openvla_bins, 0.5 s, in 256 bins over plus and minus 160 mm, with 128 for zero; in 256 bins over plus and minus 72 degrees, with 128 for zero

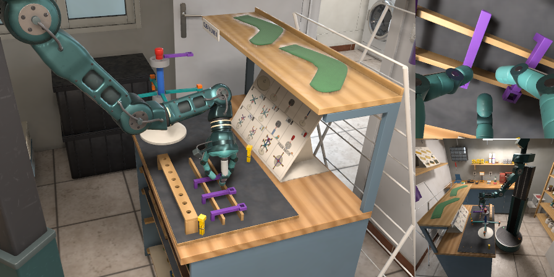R 38 115 1285, -1 86 51, -18 -51 84, 30, tips 0 -23 152, 20 11 152, -20 12 152. Base. Camera 834, 1 -86 -51

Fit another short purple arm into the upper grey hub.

127 144 121 128 119 121 51 128 128 128 128 128 128 128 128 128 128 128 128
